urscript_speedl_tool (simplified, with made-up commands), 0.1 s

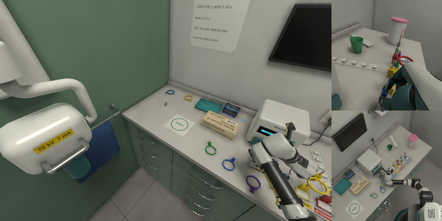R 565 557 291, 36 88 29, 76 -10 -64, 2, tips 15 35 124, 16 58 126, 7 45 63, -10 43 56, -22 42 51. Base. Camera 669, 0 64 77, 100 0 0

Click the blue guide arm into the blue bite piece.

speedl(in_tool([-0.007, 0.002, 0.026, 0.00, 0.00, 0.00]), a=5)
rq_move(253)
set_thumb([0.000, 0.000, 0.000])
set_index([0.000, 0.000, 0.000])
set_middle([0.000, 0.000, 0.000])
set_ring([0.000, 0.000, 0.000])
set_little([0.000, 0.000, 0.000])
set_base([0.000, 0.000, 0.00])
